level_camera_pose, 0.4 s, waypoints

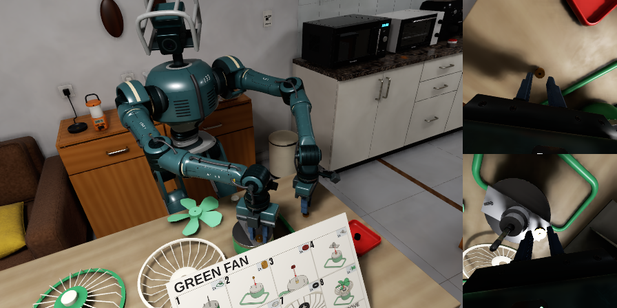R 24 666 621, 0 100 0, 92 0 -39, 28. L 197 713 789, 0 100 1, -49 0 -87, 29. Base. Camera 759, -4 52 85, 100 9 0
R506666405500600500592500461028 L549678447500600501451500413029 B500500500

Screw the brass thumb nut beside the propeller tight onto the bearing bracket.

R506666405500600500588500547028
